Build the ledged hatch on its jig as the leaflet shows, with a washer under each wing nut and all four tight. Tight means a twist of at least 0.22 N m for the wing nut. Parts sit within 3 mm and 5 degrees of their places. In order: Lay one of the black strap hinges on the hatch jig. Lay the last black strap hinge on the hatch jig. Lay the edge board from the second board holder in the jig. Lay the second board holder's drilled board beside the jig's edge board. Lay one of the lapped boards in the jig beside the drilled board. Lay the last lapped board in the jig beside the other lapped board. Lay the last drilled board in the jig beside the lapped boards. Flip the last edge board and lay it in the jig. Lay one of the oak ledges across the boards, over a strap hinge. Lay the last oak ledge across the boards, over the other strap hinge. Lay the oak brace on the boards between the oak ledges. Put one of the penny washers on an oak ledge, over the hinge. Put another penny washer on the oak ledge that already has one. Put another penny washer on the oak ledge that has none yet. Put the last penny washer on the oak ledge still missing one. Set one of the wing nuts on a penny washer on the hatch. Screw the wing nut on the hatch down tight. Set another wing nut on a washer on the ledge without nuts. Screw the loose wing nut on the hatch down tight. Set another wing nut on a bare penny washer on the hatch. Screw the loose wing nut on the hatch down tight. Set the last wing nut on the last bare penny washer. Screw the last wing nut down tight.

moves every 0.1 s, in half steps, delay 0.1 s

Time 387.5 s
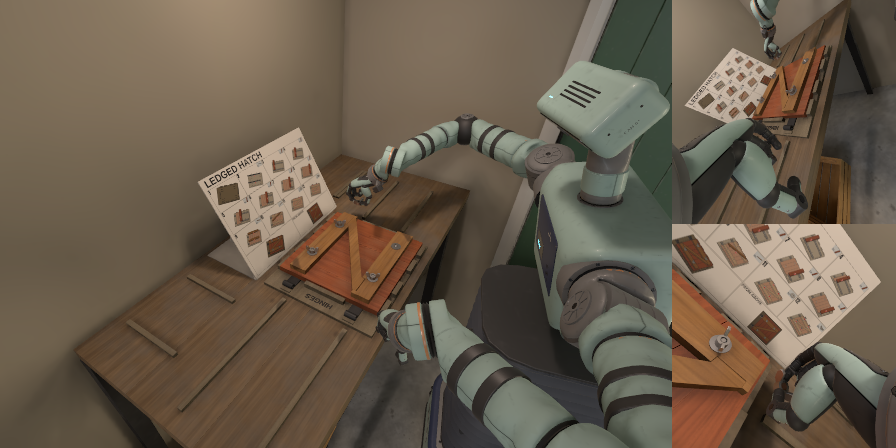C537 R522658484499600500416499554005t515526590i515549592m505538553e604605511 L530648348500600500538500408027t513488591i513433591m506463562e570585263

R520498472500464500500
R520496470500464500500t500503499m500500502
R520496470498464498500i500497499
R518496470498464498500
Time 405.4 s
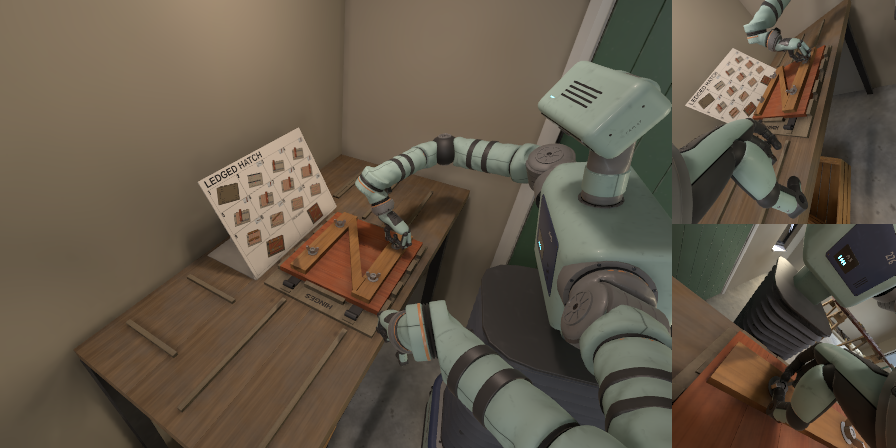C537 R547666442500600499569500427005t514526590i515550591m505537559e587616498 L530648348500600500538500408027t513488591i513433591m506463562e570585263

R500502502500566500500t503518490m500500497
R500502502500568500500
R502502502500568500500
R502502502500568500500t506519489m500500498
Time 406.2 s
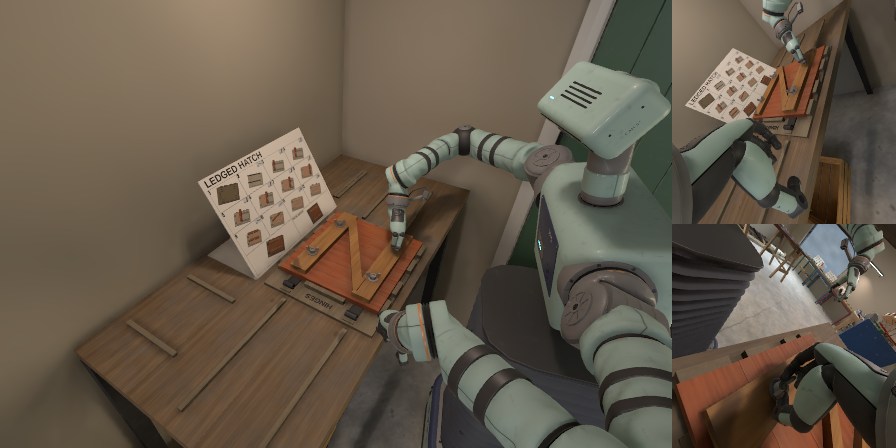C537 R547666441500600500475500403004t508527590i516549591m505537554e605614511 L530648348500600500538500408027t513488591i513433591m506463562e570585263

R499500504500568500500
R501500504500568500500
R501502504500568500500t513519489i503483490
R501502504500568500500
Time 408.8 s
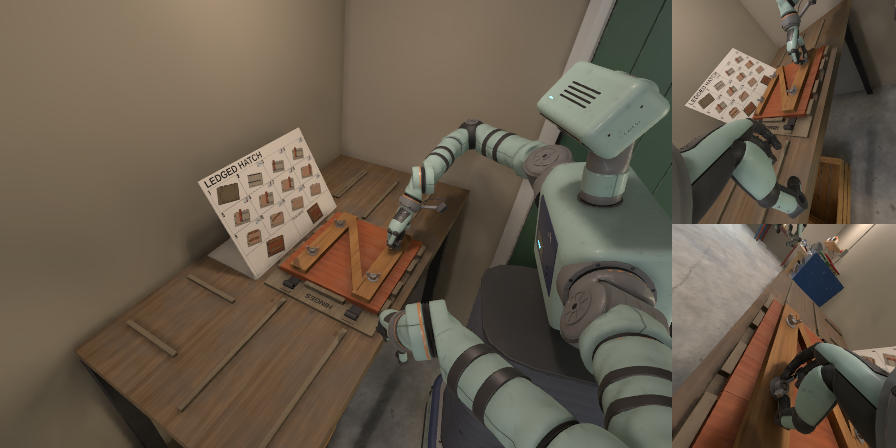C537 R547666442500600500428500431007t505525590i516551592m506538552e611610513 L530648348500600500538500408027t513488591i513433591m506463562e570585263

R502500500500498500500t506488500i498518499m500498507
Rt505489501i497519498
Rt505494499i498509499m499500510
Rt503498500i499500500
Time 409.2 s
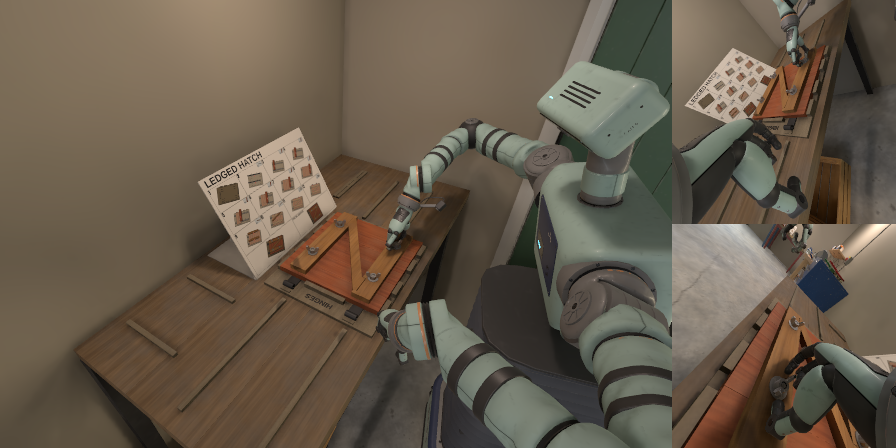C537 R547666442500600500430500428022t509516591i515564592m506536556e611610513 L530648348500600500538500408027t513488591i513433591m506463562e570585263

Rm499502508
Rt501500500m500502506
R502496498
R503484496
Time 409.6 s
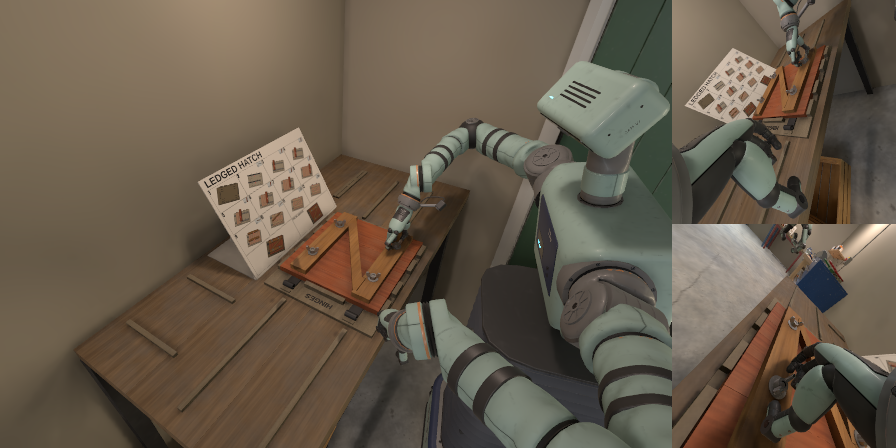C537 R547666442500600499430499428027t513512591i513567591m505536564e611610513 L530648348500600500538500408027t513488591i513433591m506463562e570585263

R501462496m500502502
R502446498m500500497
R504462501m500499496
Rm500499496
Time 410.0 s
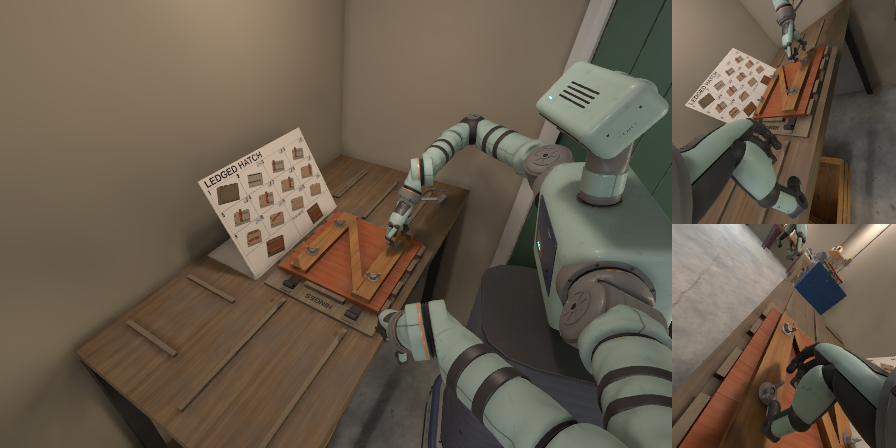C537 R547659442500600500430500428028t513512591i513567591m505538567e611606514 L529648348500600500538500408027t513488591i513433591m506463562e570585263

hold
hold
hold
R515482508 Lt500503500i500497500
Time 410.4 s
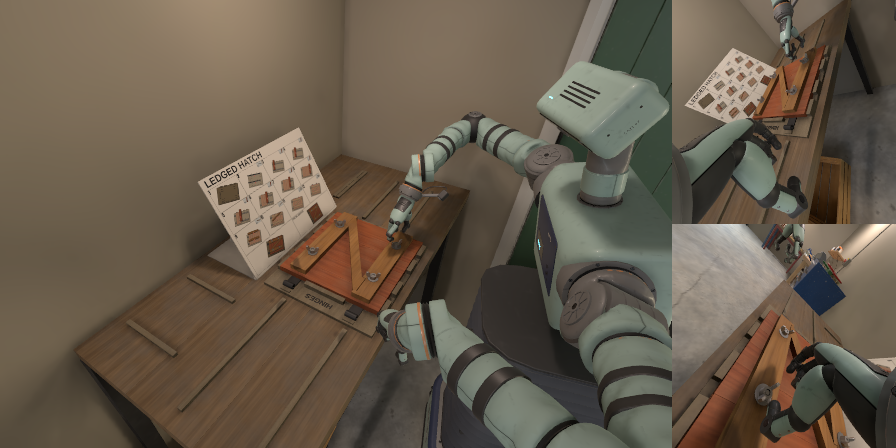C537 R547658442500600500430500428027t513512591i513567591m505537563e611605514 L529648348500600500538500408027t513488591i513433591m506463562e570585263

R528466520t500497500i500503500 Lt500508505i500492506
R538452529t499492506i499508507 Lt500511511i500487513
R546442536t499489511i499513513 Lt500514513i500487513
R549436539t500486513i500513513 Lt500515507i500489506
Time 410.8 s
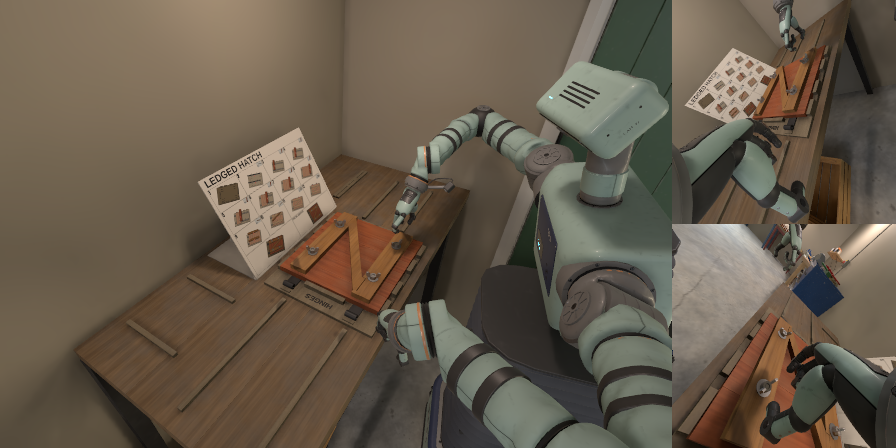C537 R552652446500600500430500428031t513509592i513570593m505537563e618599516 L530648348500600500538500408038t513494596i513424598m506463562e570585263

R549434539t501485507i501511506 Lt500510502i500493500
R548438537t502490502i501507501 Li500496499
R546442534t500494499i500504499 Lt499503500
R537454527
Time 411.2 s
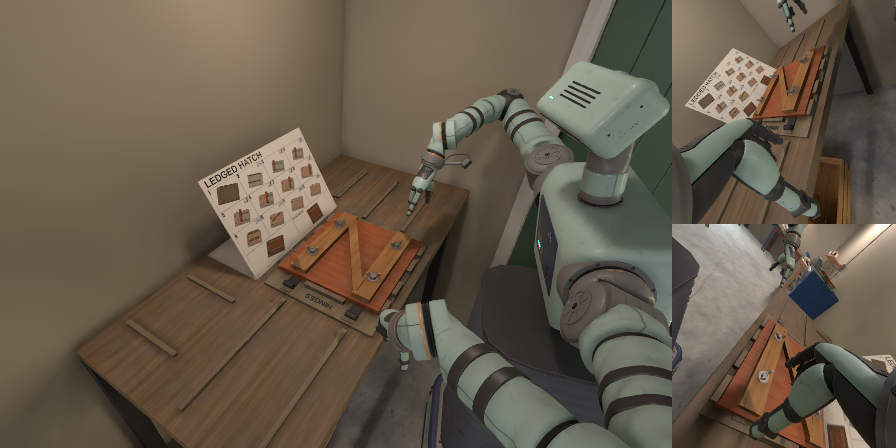C537 R561639454499600500430500428055t513494604i513586605m505537563e636587516 L530648348500600500538500408057t513508604i513415605m506463562e570585263

R526466520 Lt500501500
R513482512
hold
R502498500
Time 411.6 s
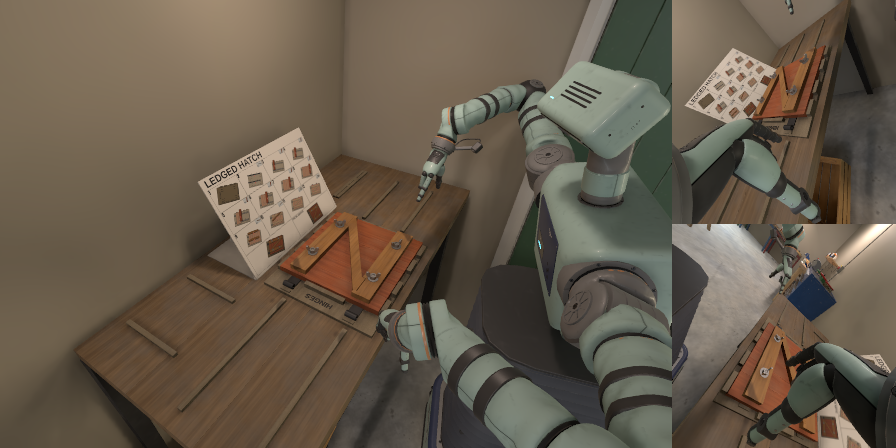C537 R568631459500600500430500428060t513490603i513589604m505537563e646581514 L530648348500600500538500408060t513510603i513411604m506463562e570585263

hold
hold
hold
hold
L504498501
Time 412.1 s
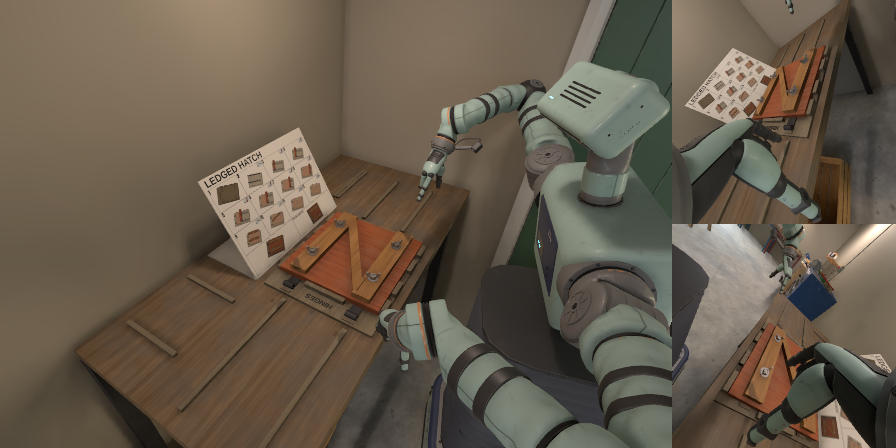C537 R568631459500600500430500428060t513490603i513589604m505537563e646581514 L530648348500600500538500408060t513510603i513411604m506463562e570585263

hold
hold
hold
hold
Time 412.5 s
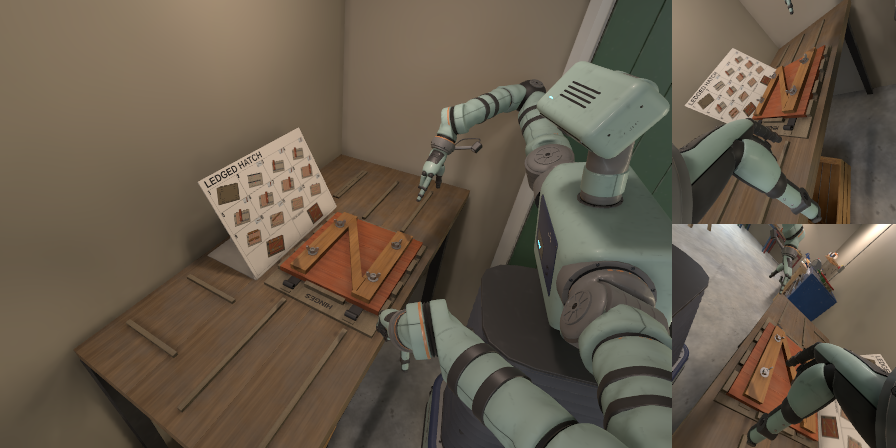C537 R568631459500600500430500428060t513490603i513589604m505537563e646581514 L530648348500600500538500408060t513510603i513411604m506463562e570586263

hold
hold
hold
hold
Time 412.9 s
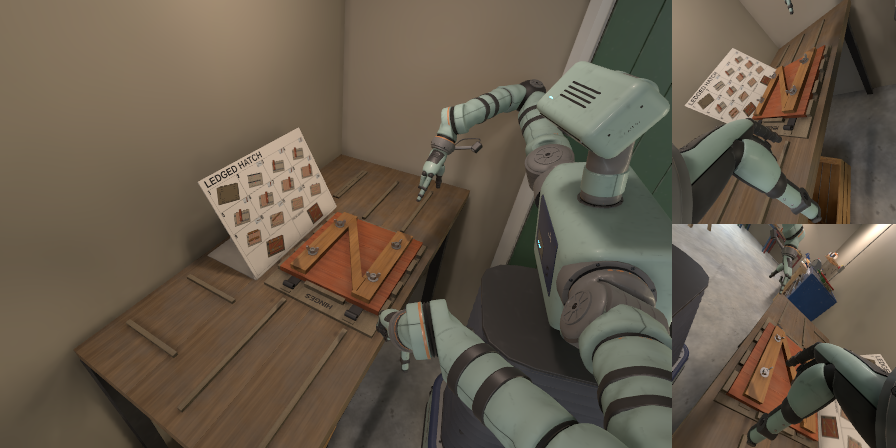C537 R568631459500600500430500428060t513490603i513589604m505537563e646581514 L530648348500600500538500408060t513510603i513411604m506463562e570586263

hold
hold
hold
hold
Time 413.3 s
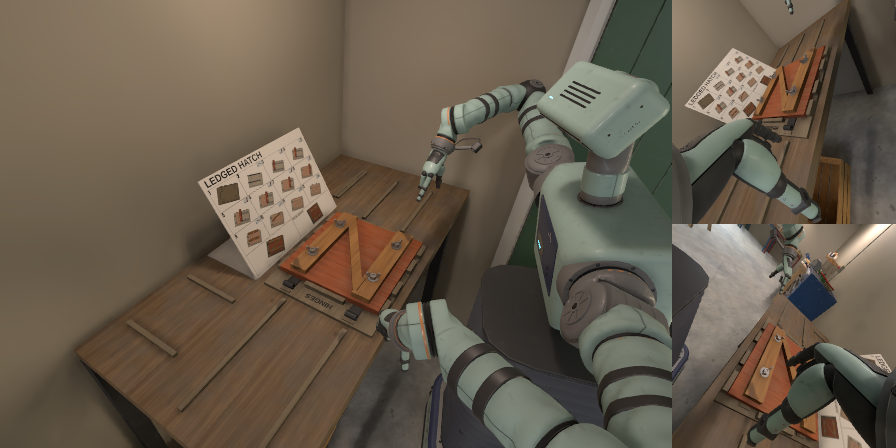C537 R568631459500600500430500428060t513490603i513589604m505537563e646581514 L530648348500600500538500408060t513510603i513411604m506463562e570586263

done
